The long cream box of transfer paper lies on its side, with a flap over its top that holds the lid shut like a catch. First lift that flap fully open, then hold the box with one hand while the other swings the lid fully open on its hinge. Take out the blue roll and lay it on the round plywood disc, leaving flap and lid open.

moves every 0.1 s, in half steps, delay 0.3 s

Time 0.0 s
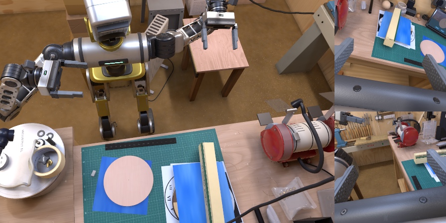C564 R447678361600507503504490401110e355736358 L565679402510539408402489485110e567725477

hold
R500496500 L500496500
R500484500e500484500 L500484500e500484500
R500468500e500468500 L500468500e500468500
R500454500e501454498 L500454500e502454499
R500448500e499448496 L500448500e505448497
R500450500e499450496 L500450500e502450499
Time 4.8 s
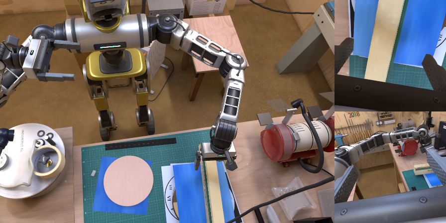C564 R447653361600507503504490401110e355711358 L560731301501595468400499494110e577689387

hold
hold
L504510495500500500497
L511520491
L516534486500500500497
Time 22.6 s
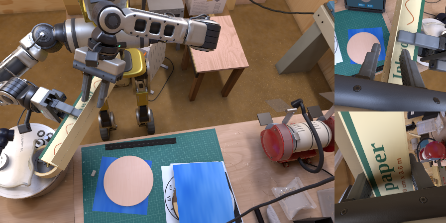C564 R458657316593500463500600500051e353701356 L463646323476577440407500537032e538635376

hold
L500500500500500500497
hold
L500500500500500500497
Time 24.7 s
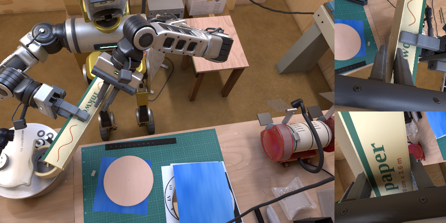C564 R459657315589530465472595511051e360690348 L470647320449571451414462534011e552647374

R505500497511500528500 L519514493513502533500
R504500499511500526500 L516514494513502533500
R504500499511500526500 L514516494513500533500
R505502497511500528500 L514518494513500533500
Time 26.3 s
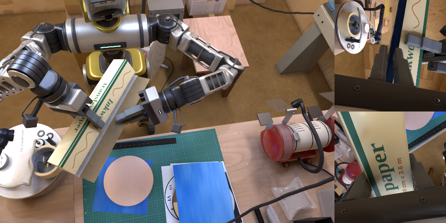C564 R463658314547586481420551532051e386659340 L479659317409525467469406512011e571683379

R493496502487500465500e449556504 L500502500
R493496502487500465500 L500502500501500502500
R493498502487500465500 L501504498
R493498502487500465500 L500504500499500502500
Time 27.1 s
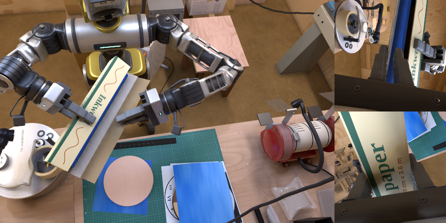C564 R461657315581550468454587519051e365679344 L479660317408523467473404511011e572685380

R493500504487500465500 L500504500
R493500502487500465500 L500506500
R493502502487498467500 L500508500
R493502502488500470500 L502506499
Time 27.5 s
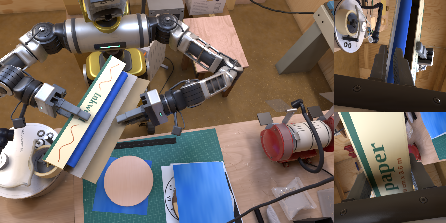C564 R459657315590524464478597509051e356690351 L479661317408521467474404510011e572686380

R496500501493500481500
R499500502496500491500 L500502500
R500500500
hold
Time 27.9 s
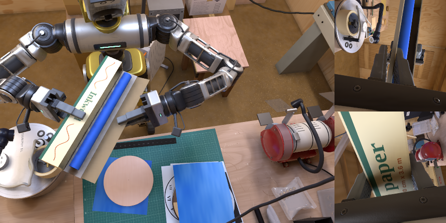C564 R458657316593503463498600501051e352696356 L479662317408521467474404510011e572686381

hold
R500498500
hold
hold
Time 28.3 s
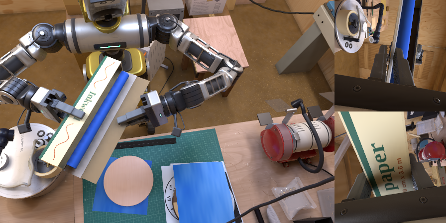C564 R458657316593500463499600500051e351698357 L479662317408521467474404510011e572686381

hold
hold
hold
L504500499
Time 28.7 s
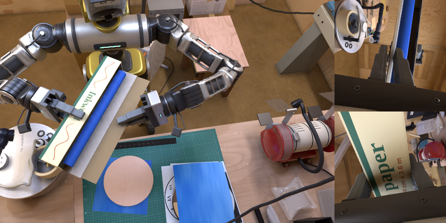C564 R458657316593501463499600500051e351698357 L479662317408521467474404510011e572686381

L509498496
L521494491499500498500
L533490487496500493503
L537488486495500488500
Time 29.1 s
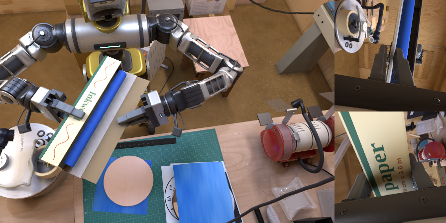C564 R458657316593500463500600500051e351698357 L480662316408521467474404510011e573687381

L532484488493500481505
L514478494489500474500
L498474499487500467506
L491472504487500465500
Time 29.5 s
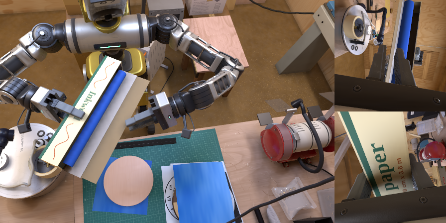C564 R458657316593500463500600500051e351698357 L487660314410526467468406512020e573685381

L488474507487500465508
L479484509485500465500
L468490512486500463509
L463494514488500463500
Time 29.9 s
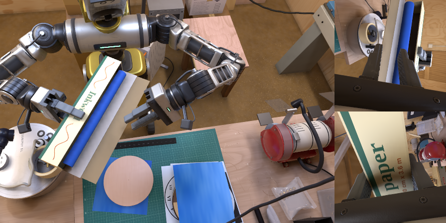C564 R458657316593500463500600500051e351698357 L487655314418543463447418521034e570675379

L463496514487500465505
L469498514487500471500
L476498510490500476500
L486498504
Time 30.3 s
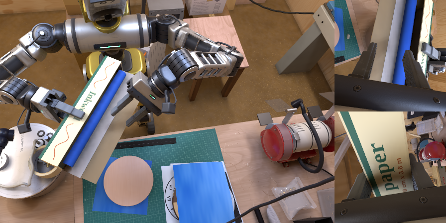C564 R458657316593500463500600500051e351698357 L479653317434562458426440530047e562661375

L493498502497500495500
hold
L502500501500500500500
hold
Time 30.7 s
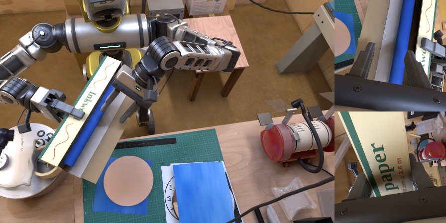C564 R458657316593500463500600500051e351698357 L475652318441566454419450532047e559657374

L498506501500500500500
L493510502499500498500
R500500500501500502500 L491514504
R500500500503500505500 L491516504501500502500
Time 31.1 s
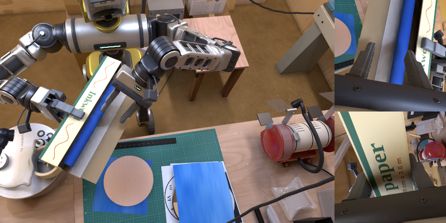C564 R458657316593500463500600500051e351698357 L475653318441566454419450532047e559657374

R502498499505500512500 L496516501505500510500
R505498497507500519500 L502512499508500517500
R506498500508500517500 L504508499505500518500
R504498501505500512500 L504506501504500514500
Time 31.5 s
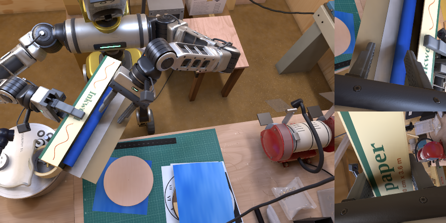C564 R458657316593503463497600502051e351697357 L474656319441566455420450532047e559658374

hold
hold
hold
hold
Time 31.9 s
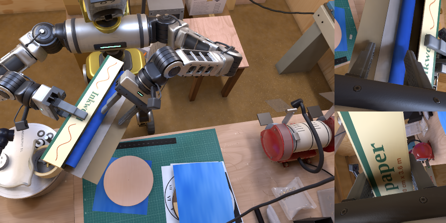C564 R459657316592515463486599506051e354693353 L475657319434561457426440529047e562662374

hold
L498502499496500491500
L498504499493500481497
R498500499 L498506501489500474500
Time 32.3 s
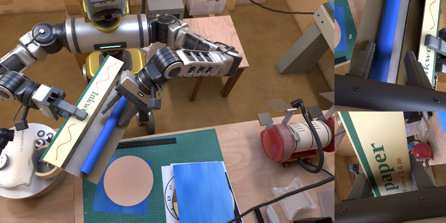C564 R459657316592515463486599506051e354693353 L474657319434561457426440529047e562663374

L498508501488500468497e480462503
L498508501487500465500
L500506500485500465497
R500500500499500498500 L502506501485500465500
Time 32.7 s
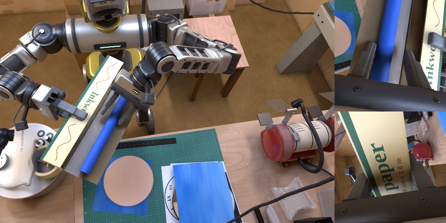C564 R459657315592515463486599506051e354693353 L474659319445569453416456533043e559657374

R500500500499500496500 L502506499487500465497
R500500500499500496500 L502506501490500470500
L502504501490500476500
R500498500499500498500
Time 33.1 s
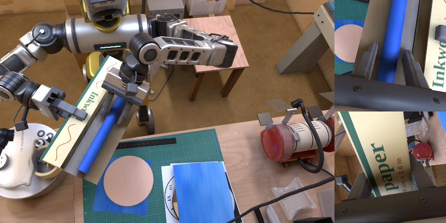C564 R459657315592514463487599505051e354693353 L474660319462575446409480536037e555651374

hold
R500500500
L498500499500500500497
hold
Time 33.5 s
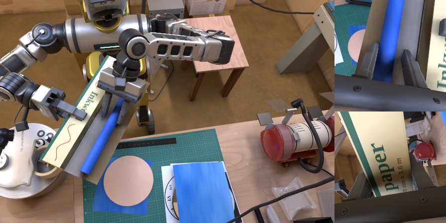C564 R458657315592512463489599505051e354694354 L474660319472576442407495537037e552647374

L500500500500500500497
hold
L500500500500500500497
hold
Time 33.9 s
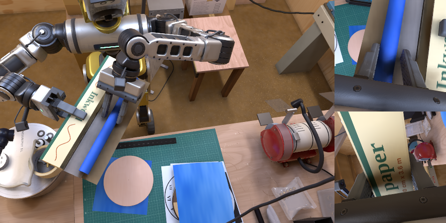C564 R458657315592512463489599505051e353694354 L474660319472576442407495537031e551647374

L500500500500500500497
hold
L500500500500500500497
hold
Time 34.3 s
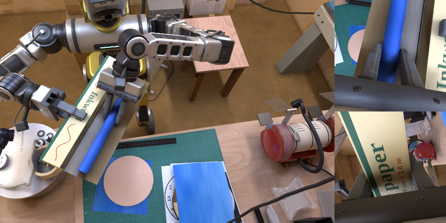C564 R459657315592512463489599505051e353694354 L474660319472576442407495537026e551647374

L500500500500500500497
hold
L500500500500500500497
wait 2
L502490499
L507480498
R498500501 L517468490500500500497
R495500503 L528462481
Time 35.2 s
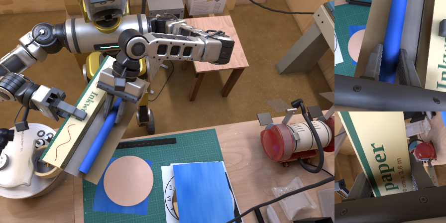C564 R459657315592512463489599505051e354694354 L474660319472576442407495537025e551647374

R486496506 L543474465
R472492511499500498500 L553498453
R456486516498500493500 L546530447499500498500
R441484523496500491500 L529556450
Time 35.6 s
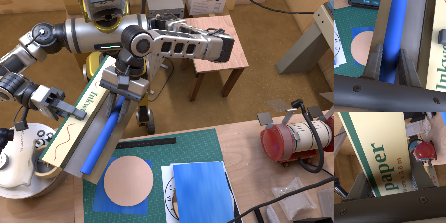C564 R458657316592512463489599505051e353694354 L478655316472576442407495537025e551646375

R434482527496500493500 L504580455499502498500
R432482526498498493500 L491596460499504498500
R437482524498498493500 L484604462497504495500
R444484521498500493500 L483604464
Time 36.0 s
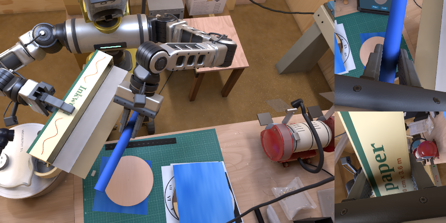C564 R447654320592507463494600503051e343694366 L487662305473577442407496537025e555654373

R458488517498500493500 L482604470499502498500e499538483
R474492511 L484604475499502498500
L490606483499502498500
R498498499 L494610492
